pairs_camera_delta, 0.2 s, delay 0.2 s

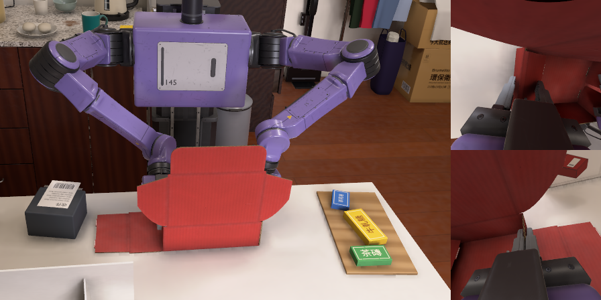R -155 183 1277, 10 90 -42, -99 2 -17, 6. L 62 160 1342, -26 92 31, -95 -19 -25, 44. Base. Camera 873, 7 -86 -51

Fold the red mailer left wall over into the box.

R: position x=-1 y=+8 z=+2 rotation rx=+0.0 ry=-0.3 rz=+0.4 grip=-6 | L: position x=-2 y=+40 z=+6 rotation rx=-9.5 ry=+3.7 rz=-13.8 grip=-1 | base forward=+0 left=+0 turn_left=+0.0
